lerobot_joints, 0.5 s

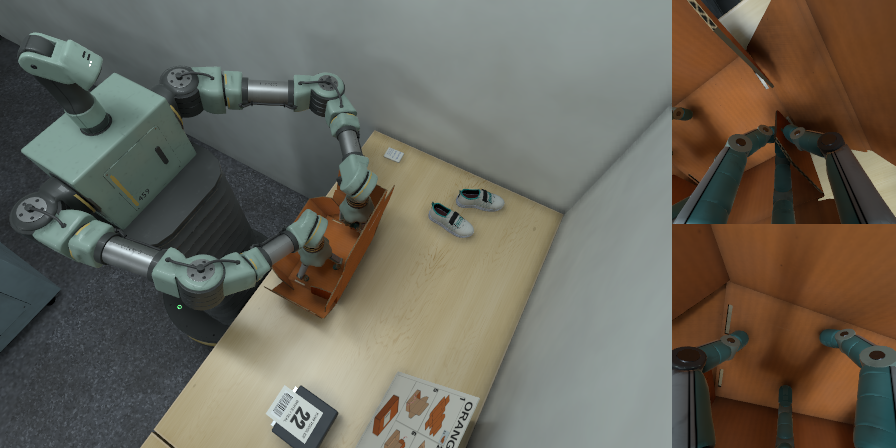R joints 84 -7 -108 69 115 -85 20, 486 111 16, 1 1 -100, 14 99 1, 88, tips 0 -53 146, 47 25 145, -43 27 146. L joints 77 42 -86 89 116 -107 -8, 522 267 60, -5 3 -100, -2 100 3, 0, tips 0 7 146, 5 -6 146, -5 -5 145. Torso joints 362. Base. Camera 803 -212 1111, -28 38 -88, 85 53 -4
{"right_j1.pos": 83.6, "right_j2.pos": -7.2, "right_j3.pos": -107.5, "right_j4.pos": 68.7, "right_j5.pos": 114.5, "right_j6.pos": -85.1, "right_j7.pos": 19.6, "right_grip.pos": 62, "right_thumb_x.pos": 0.0, "right_thumb_y.pos": -52.7, "right_thumb_z.pos": 145.9, "right_index_x.pos": 47.0, "right_index_y.pos": 25.1, "right_index_z.pos": 145.2, "right_middle_x.pos": -42.9, "right_middle_y.pos": 27.0, "right_middle_z.pos": 145.6, "left_j1.pos": 77.2, "left_j2.pos": 42.4, "left_j3.pos": -86.1, "left_j4.pos": 89.3, "left_j5.pos": 115.6, "left_j6.pos": -107.1, "left_j7.pos": -8.1, "left_grip.pos": 0, "left_thumb_x.pos": 0.0, "left_thumb_y.pos": 7.5, "left_thumb_z.pos": 146.3, "left_index_x.pos": 4.7, "left_index_y.pos": -5.9, "left_index_z.pos": 146.1, "left_middle_x.pos": -4.7, "left_middle_y.pos": -4.6, "left_middle_z.pos": 144.8, "t1.pos": 362.4, "forward.pos": 0.0, "left.pos": 0.0, "turn_left.pos": 0.0}

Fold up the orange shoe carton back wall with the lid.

{"right_j1.pos": 81.8, "right_j2.pos": -7.7, "right_j3.pos": -107.9, "right_j4.pos": 66.2, "right_j5.pos": 114.1, "right_j6.pos": -84.6, "right_j7.pos": 18.0, "right_grip.pos": 64, "right_thumb_x.pos": 0.0, "right_thumb_y.pos": -52.8, "right_thumb_z.pos": 146.8, "right_index_x.pos": 45.7, "right_index_y.pos": 26.6, "right_index_z.pos": 146.2, "right_middle_x.pos": -45.8, "right_middle_y.pos": 26.6, "right_middle_z.pos": 146.1, "left_j1.pos": 74.0, "left_j2.pos": 40.2, "left_j3.pos": -86.0, "left_j4.pos": 83.4, "left_j5.pos": 114.3, "left_j6.pos": -105.7, "left_j7.pos": -12.3, "left_grip.pos": 19, "left_thumb_x.pos": 0.0, "left_thumb_y.pos": -16.3, "left_thumb_z.pos": 130.2, "left_index_x.pos": -21.1, "left_index_y.pos": 12.8, "left_index_z.pos": 122.2, "left_middle_x.pos": 21.0, "left_middle_y.pos": 12.2, "left_middle_z.pos": 122.1, "t1.pos": 361.4, "forward.pos": -0.2, "left.pos": 0.0, "turn_left.pos": 0.0}
